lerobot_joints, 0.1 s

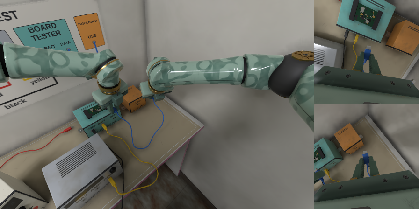R joints 95 18 -101 91 80 -77 91, 588 -29 975, 52 11 -85, 22 -97 1, 16. L joints 108 21 -115 89 -115 86 -94, 536 128 963, 13 13 -98, 70 -72 0, 16. Torso joints 341. Base. Head -5 46. Camera 145 -7 1378, 69 -6 -72, -9 -100 0
{"right_j1.pos": 95.4, "right_j2.pos": 18.3, "right_j3.pos": -100.7, "right_j4.pos": 90.7, "right_j5.pos": 79.6, "right_j6.pos": -77.2, "right_j7.pos": 91.0, "right_grip.pos": 14, "left_j1.pos": 107.5, "left_j2.pos": 21.3, "left_j3.pos": -115.3, "left_j4.pos": 88.7, "left_j5.pos": -114.6, "left_j6.pos": 86.4, "left_j7.pos": -94.4, "left_grip.pos": 14, "t1.pos": 340.9, "forward.pos": 0.0, "left.pos": 0.0, "turn_left.pos": 0.0, "pan.pos": -5.1, "tilt.pos": 45.9}

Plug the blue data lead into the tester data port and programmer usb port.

{"right_j1.pos": 91.0, "right_j2.pos": 18.2, "right_j3.pos": -99.9, "right_j4.pos": 86.9, "right_j5.pos": 76.2, "right_j6.pos": -68.5, "right_j7.pos": 76.6, "right_grip.pos": 0, "left_j1.pos": 104.9, "left_j2.pos": 20.8, "left_j3.pos": -116.1, "left_j4.pos": 89.3, "left_j5.pos": -116.3, "left_j6.pos": 83.3, "left_j7.pos": -94.7, "left_grip.pos": 0, "t1.pos": 340.9, "forward.pos": -0.1, "left.pos": 0.1, "turn_left.pos": 0.0, "pan.pos": -5.2, "tilt.pos": 46.0}
